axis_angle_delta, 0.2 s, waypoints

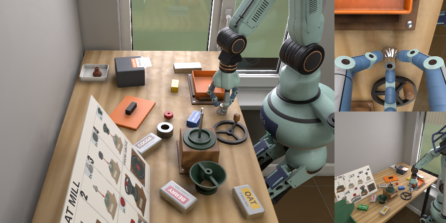R 274 60 34, 0 0 -100, -76 65 0, 29, tips 0 -22 146, 19 11 147, -20 12 147. Base. Camera 725 1061 792, -19 -78 -59, -98 22 3

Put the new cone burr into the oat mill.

position: 0.0 0.0 0.1; rotation: -0.03 -0.31 -0.95 0.7; gripper: 1.1; thumb: 0.0 0.9 0.1; index: -0.9 -0.4 0.1; middle: 0.9 -0.5 0.0
base: 0.0 0.0 0.0
